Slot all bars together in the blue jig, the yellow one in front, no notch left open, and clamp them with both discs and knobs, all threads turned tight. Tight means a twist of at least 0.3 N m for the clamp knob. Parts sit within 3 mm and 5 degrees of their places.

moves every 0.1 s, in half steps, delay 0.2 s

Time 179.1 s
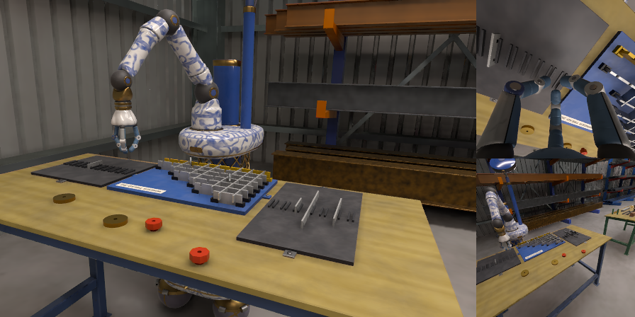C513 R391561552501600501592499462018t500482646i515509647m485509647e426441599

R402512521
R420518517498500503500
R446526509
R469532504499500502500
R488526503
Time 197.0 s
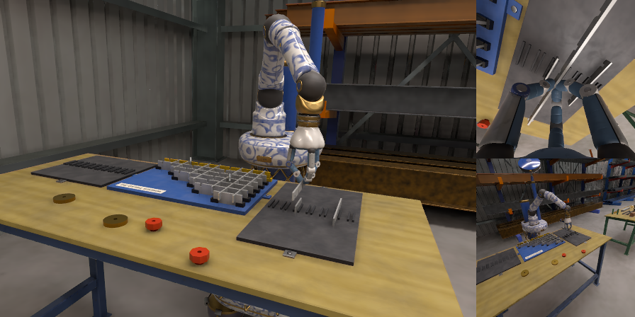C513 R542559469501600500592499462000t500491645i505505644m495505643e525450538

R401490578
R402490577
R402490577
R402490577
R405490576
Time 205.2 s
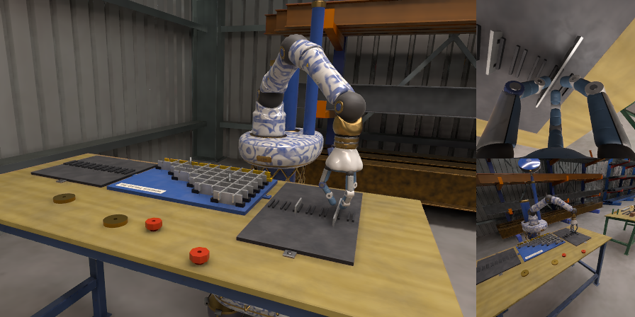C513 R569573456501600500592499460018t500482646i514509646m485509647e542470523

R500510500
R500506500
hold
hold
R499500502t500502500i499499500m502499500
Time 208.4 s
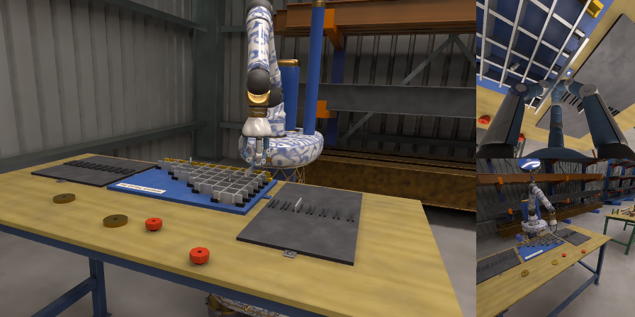C513 R508558500502600499592498461000t500490645i505504644m495504644e512437559

R394498578i477486481
R394496578m524485480
R396498579
R398500576502498501500
R408506566
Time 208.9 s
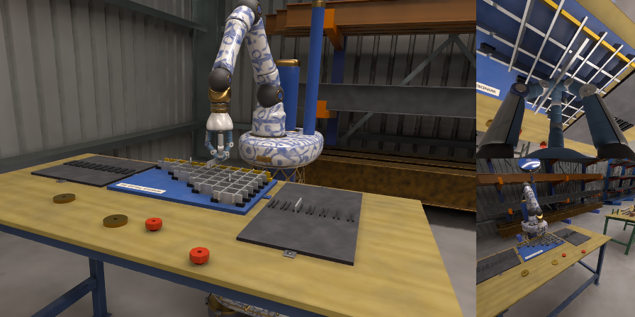C513 R479558521502600499592498461000t500490645i505504644m495504644e502434571

R422514557i478486481m523485480
R447526540t500520487
R469532522500500503500
R487526508
R496516502t500521487i477486481m524485480
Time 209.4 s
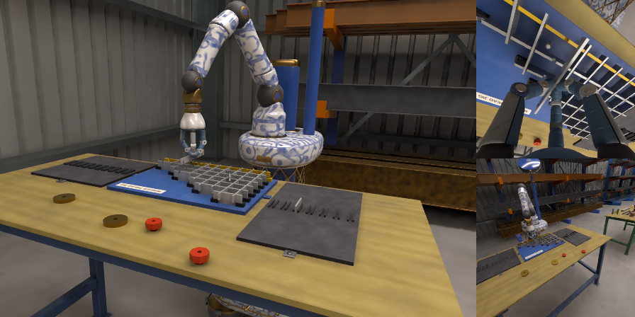C513 R459561535502600500592498462000t500490645i505504644m495504644e494437575

R500508500
hold
hold
R500500500
hold
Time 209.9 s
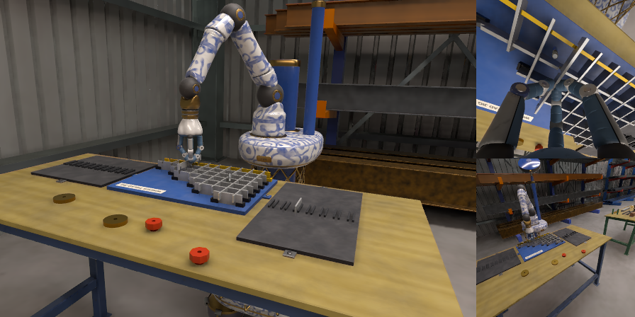C513 R457566536501600500592499462000t500490645i505504644m495504644e491439574

Ri478486481
Rm523485480
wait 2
R500504500500500503500
R498510499499500504500
R500512497499500504500
R500512500
R502512501
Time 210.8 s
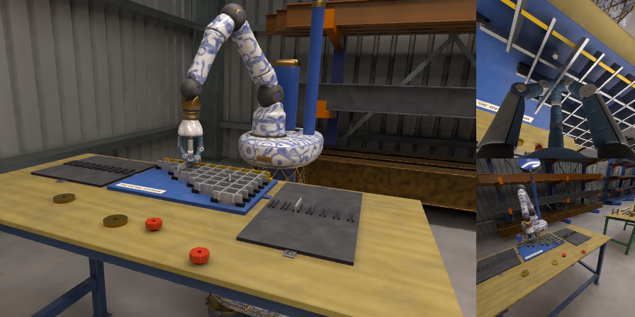C513 R457567536499600499592501462000t500490645i505504644m495504644e491439573

R502512501
R500510500
R500510500
R500508500
R500504500
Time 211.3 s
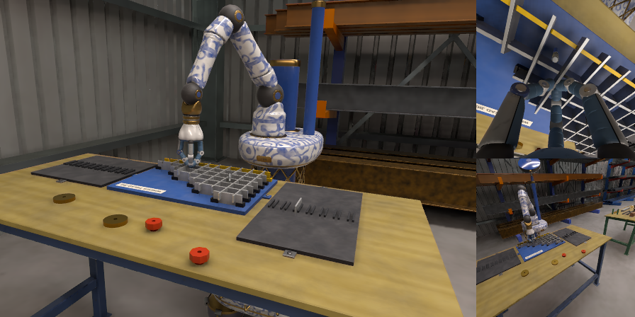C513 R457571536498600499593502462000t500490645i505504644m495504644e490441571

R500502500
hold
hold
hold
Rt500511494i488492492m513492491
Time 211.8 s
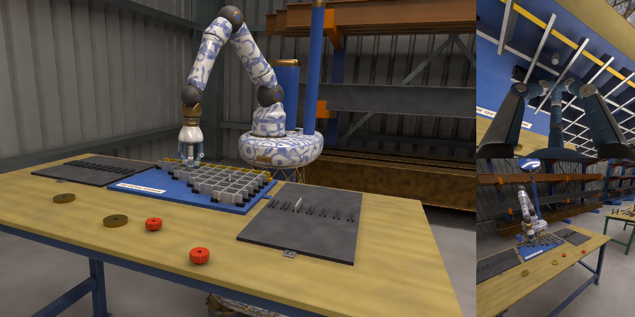C513 R457572536498600499592502462000t500490645i505504644m495504644e489442570

Rt500501500i499500500m501500500
R503498500t500499500i501500500m499500500
Rt500499500i501501500m499501500
Rt500499499i502501499m499501499
R500498500t500498499i502501500m498501500
R500494500t500498499i504502500m497502500
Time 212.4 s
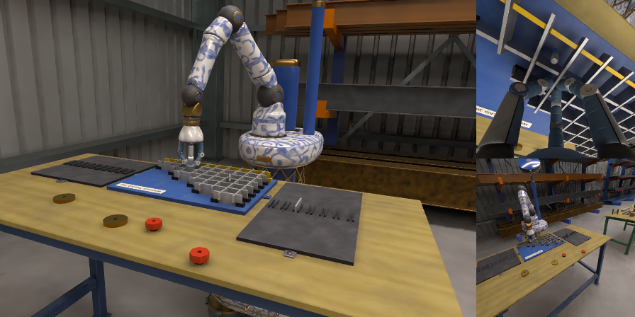C513 R457572536498600499592502462004t500487646i507505645m493505645e489441570

R500490500t500498499m498501500
R500482500t500499500i504502501m496502500
R501474498t500499501i504501502m495502501
R509464492t500498502i504501502
R522460484t500498501m496501501
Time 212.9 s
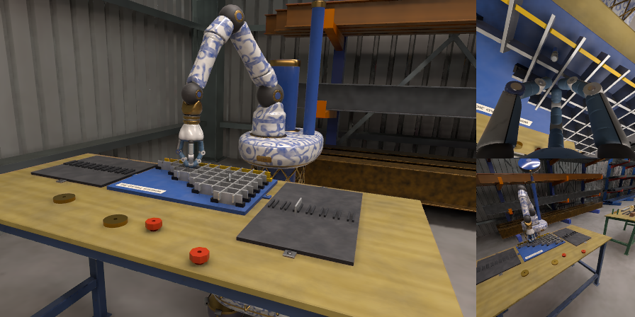C513 R457570536498600499593502462010t500485645i510507644m491507645e490440571

R544468465i502501501m498500501
R564478445
R581488428500500497500m499500501
R593496420
R598500416
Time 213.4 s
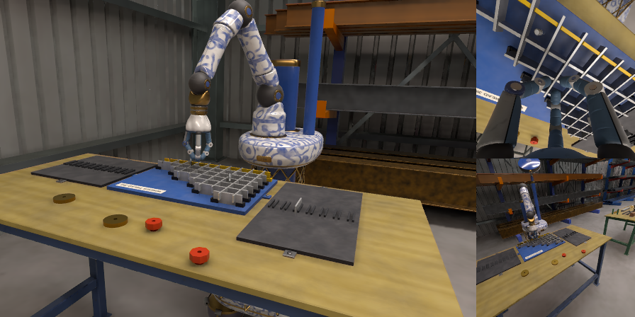C513 R466561529498600499592502462018t500483646i514508646m486508646e499436571

R601502416
R601502416
R598500416500500497500
R600500417
R600500417e542522447
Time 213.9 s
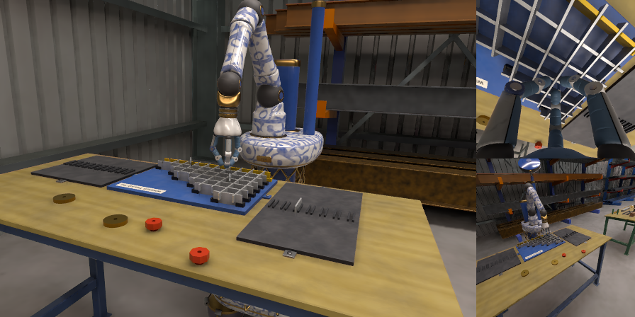C513 R493561506498600500592501462018t500483646i514509647m485509647e508437559

R601502416
R599502414
R598502416
R596502419500500497500
R587508428
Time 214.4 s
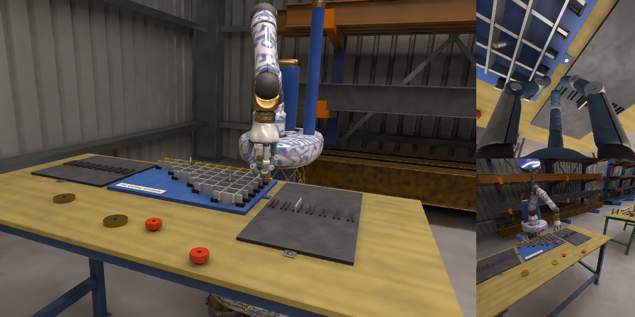C513 R524561481500600500592501462018t500483646i514509647m485509647e521447542

R573518440
R548528459
R528534476
R511528488
R502516497
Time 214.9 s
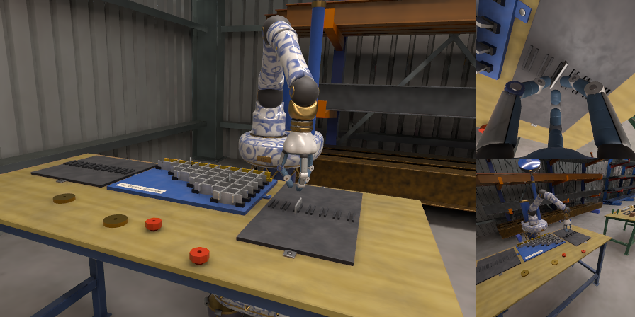C513 R543566465500600501592500462018t500483646i514509647m485509647e529458530

R499508502
R499504502
hold
hold
hold
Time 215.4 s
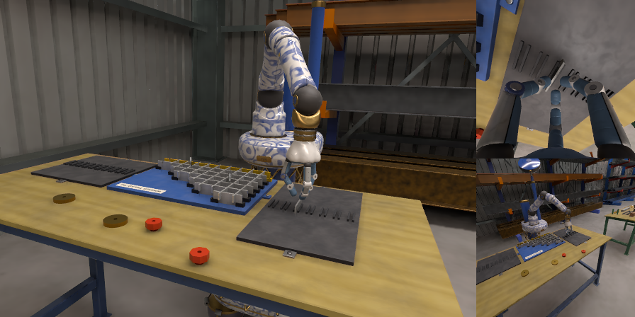C513 R544570465501600500592499462018t500483646i514509647m485509647e529459529

hold
R500500500
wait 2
R500508500
R500516500
R501518498
R501516498
R500516500
R499516502
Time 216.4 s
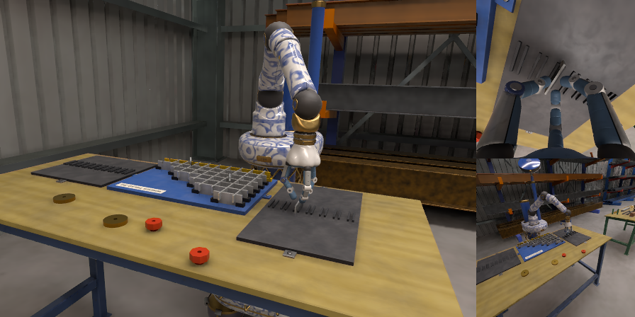C513 R544572465501600501592499462018t500483646i514509647m485509647e529461528

R499512502
hold
R500502500
R500500500
hold
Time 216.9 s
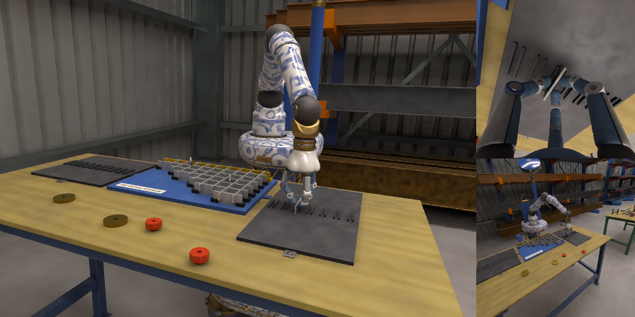C513 R544576465501600501592499462018t500483646i514509647m485509647e529463527

hold
R500500500t500503500i498498500m503498500
R500502500t500505500i496497500m505497500
hold
Rt500505500i495498500m505497500
Rt500503499i496498498m505498498
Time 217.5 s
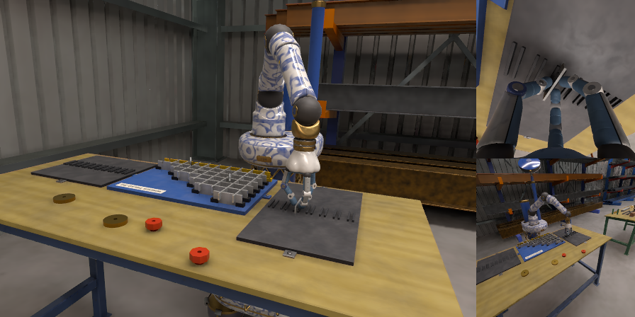C513 R544576465501600500592499462012t500486647i512507647m488507647e529463527

Rt500514492i482490488m518490488
Rt500523484i472483476m529483475
R500498500t500523484m525483477
R500496500t500523485i475484478m524484479
R500492500t500524484i473483475m527483475
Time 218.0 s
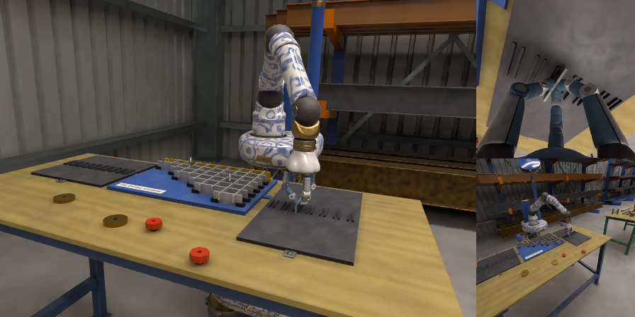C513 R544576465501600500592499462000t500490645i506505644m495505644e529463527

R500484500t500525483i472482474m528482473
R499476502
R498458503
R491444508m528482474
R477442520
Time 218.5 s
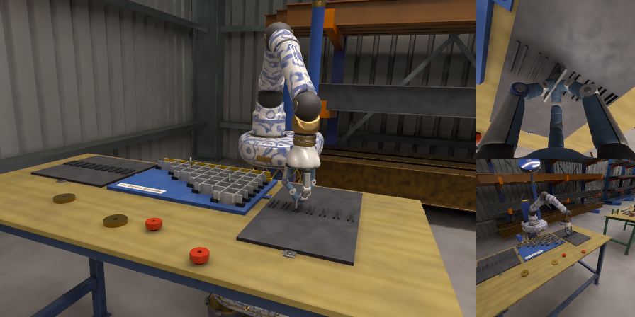C513 R544572465501600500592499462000t500491645i505505644m495505644e529461528

R458450536500500500500t500524484i473483475
R435464554
R418478569
R410488577m527483475
R406494579
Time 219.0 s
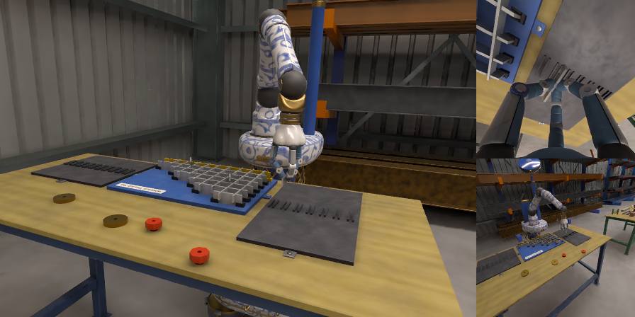C513 R533560474501600499592499462000t500490645i505505644m495505644e524449538

R404496581
R406494582
R406494582
R404496581
R404496581
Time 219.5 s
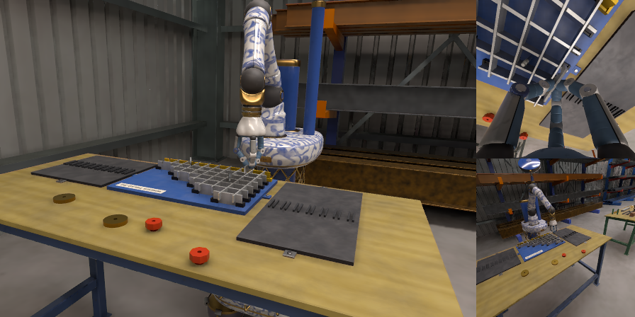C513 R507558496501600499592499462000t500491645i505505644m495505644e514439553

R404494581
R406494582
R406496579
R406496579
R404496581
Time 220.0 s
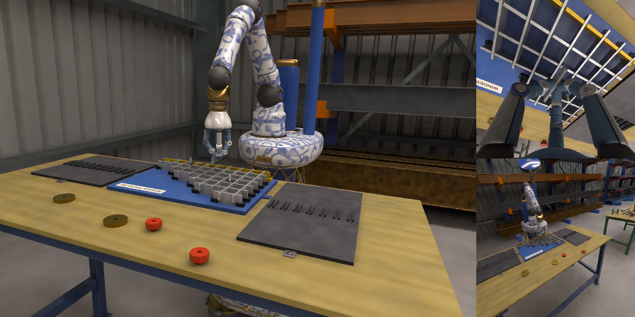C513 R478557520501600499592499462000t500491645i505505644m495505644e504434569

R406496582
R406496579
R406494579
R407496580
R411500576
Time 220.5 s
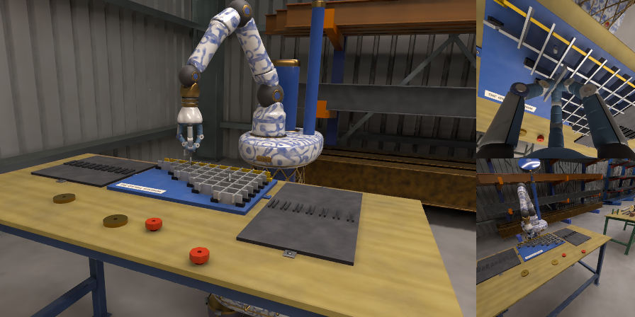C513 R454556539501600499592499462000t500491645i505505644m495505644e497435577

R418504569
R436516555
R454526541
R474534521
R491540506
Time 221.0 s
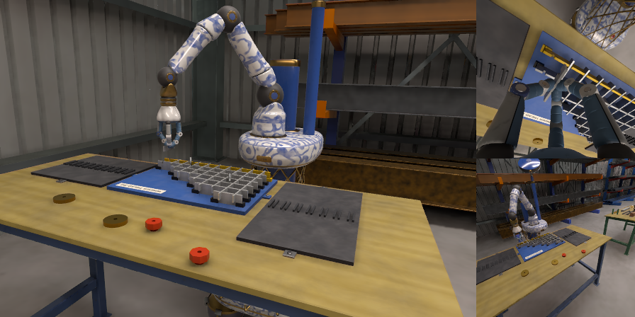C513 R432559558501600499592499462000t500491645i505505644m495505644e485440585

R497532500
R500518500
R500508500
hold
R500500500
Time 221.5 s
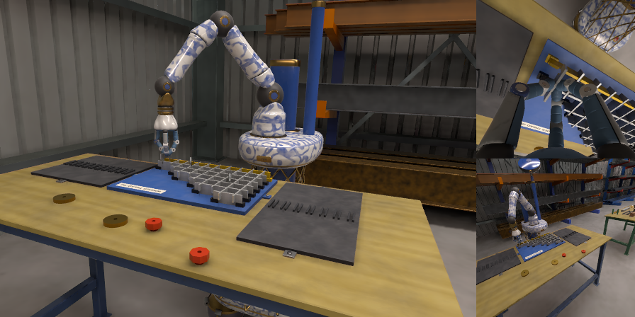C513 R431566559501600499592499462000t500491645i505505644m495505644e480443584

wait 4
R500506500
R500512500
R500516500500500503500
R501516498
R501512498500500500500
